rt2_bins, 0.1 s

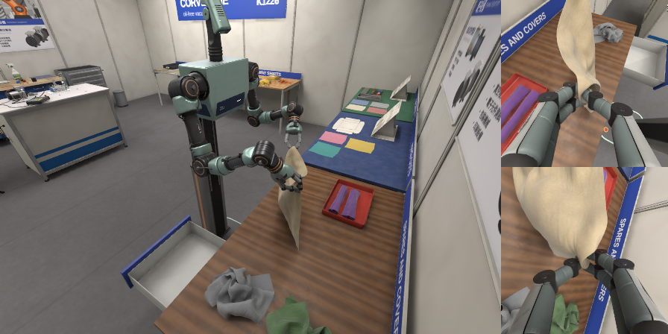R 576 -177 1140, 42 44 -79, 73 35 58, 0, tips 0 -6 146, 12 5 146, -12 4 147. L 422 129 1139, 30 -67 -68, -92 -40 -1, 0, tips 0 3 146, 12 -4 148, -12 -2 146. Base. Camera 819 -876 1716, -46 70 -55, 84 55 -2

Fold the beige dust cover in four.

0 133 130 139 132 122 130 255 128 128 128 128 128 128 128 128 128 124 125 139 119 129 130 255 128 128 128 128 128 128 128 128 128 128 128 128
